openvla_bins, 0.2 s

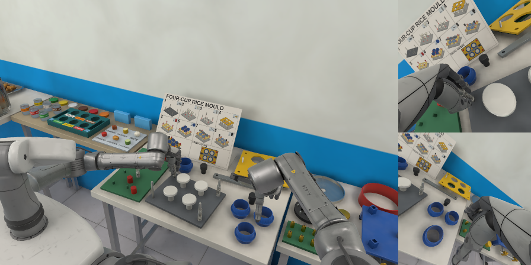R 208 239 970, -3 85 52, 51 -43 74, 104, tips 9 -10 133, 25 112 135, 7 113 135, -11 113 131. L -112 168 1327, -3 85 52, -35 48 -81, 10, tips 16 -36 134, 26 -62 136, 7 -60 136, -11 -46 60. Base. Camera 893, 3 -85 -52

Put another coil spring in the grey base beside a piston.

128 128 128 128 128 128 255 128 128 128 128 128 128 128 128 128 128 128 128 128 132 130 128 128 128 25 128 130 128 128 128 128 128 127 127 128 128 128 128 128 128
